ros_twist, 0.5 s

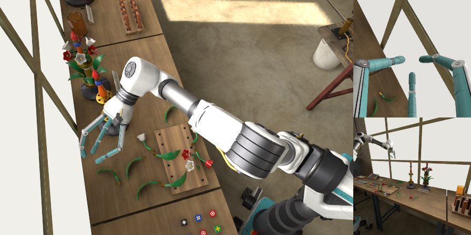R 429 -684 491, 77 -8 -63, -1 -99 11, 35, tips 0 -24 199, 20 12 199, -21 12 199. Base. Camera 535 -295 1289, -40 -29 -87, -60 80 1

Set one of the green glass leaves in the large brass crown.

twist: {linear: {x: 0.071, y: 0.048, z: -0.126}, angular: {x: -0.68, y: 0.53, z: 0.87}}
gripper: {position: 0.025}
thumb: {thumb_x: 0.000, thumb_y: 0.005, thumb_z: -0.001}
index: {index_x: -0.007, index_y: -0.004, index_z: -0.002}
middle: {middle_x: 0.007, middle_y: -0.004, middle_z: -0.002}
cmd_vel: {linear: {x: 0.000, y: 0.000}, angular: {z: 0.000}}
